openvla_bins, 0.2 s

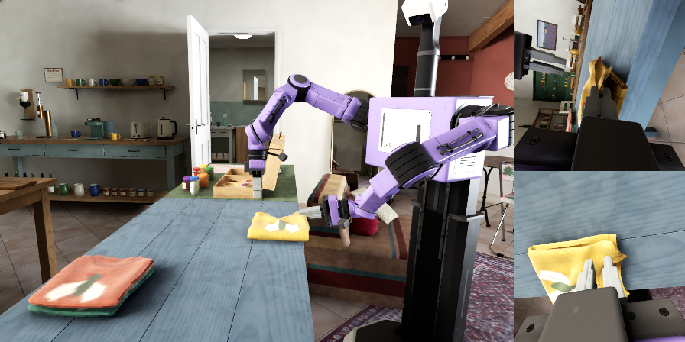R 3 81 1170, 0 100 10, 9 -10 99, 15. L 159 148 1171, -96 15 25, 20 96 20, 4. Base. Camera 1197, 0 -98 -19

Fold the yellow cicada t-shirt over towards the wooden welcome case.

128 128 128 128 128 128 40 128 128 128 128 128 128 12 128 128 128
